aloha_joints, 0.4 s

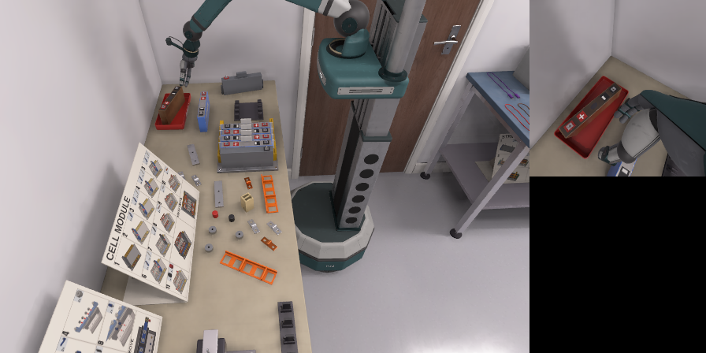R joints 17 64 71 29 79, 715 -158 167, 28 53 -80, 8 -84 -53, 59, tips 15 10 124, 21 84 126, 4 84 126. Torso joints 845. Base. Camera 350 1109 936, 0 -67 -74, -100 0 -1
[0.290, 1.113, 1.239, 0.501, 1.375, 0.62, 0.015, 0.010, 0.124, 0.021, 0.084, 0.126, 0.004, 0.084, 0.126, 0.845, 0.000, 0.000, 0.000]

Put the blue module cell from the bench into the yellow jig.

[0.285, 1.077, 1.315, 0.520, 1.667, 0.62, 0.015, 0.009, 0.124, 0.021, 0.083, 0.126, 0.004, 0.084, 0.126, 0.845, 0.000, 0.000, 0.000]
